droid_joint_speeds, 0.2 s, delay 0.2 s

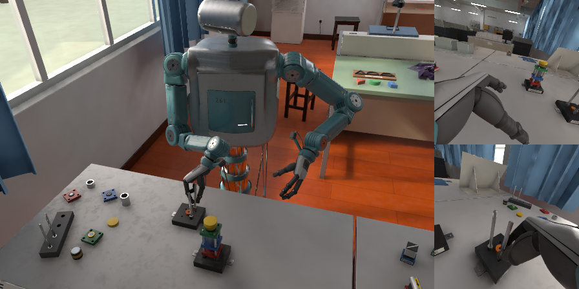R joints 21 2 -48 100 -35 -106 120, 461 -102 877, 47 9 -88, 27 -96 4, 0, tips 15 36 124, 16 54 125, 7 45 63. L joints -13 56 -13 126 35 -25 76, 401 212 935, 20 -76 -62, -97 -26 0, 96, tips 15 12 123, 21 -106 124, 4 -106 125. Torso joints 360. Base. Camera 1407 166 1770, -82 -15 -55, -16 99 -4

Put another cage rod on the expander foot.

[-0.04, 0.26, 0.04, 0.27, 0.33, 0.29, -0.32, 1.00, 0.005, 0.000, 0.000, -0.003, 0.005, 0.002, 0.000, 0.000, 0.000, 0.00, 0.00, 0.00, 0.00, 0.00, 0.00, 0.00, 0.00, 0.000, 0.000, 0.000, 0.000, 0.000, 0.000, 0.000, 0.000, 0.000, 0.000, 0.000, 0.000, 0.00]
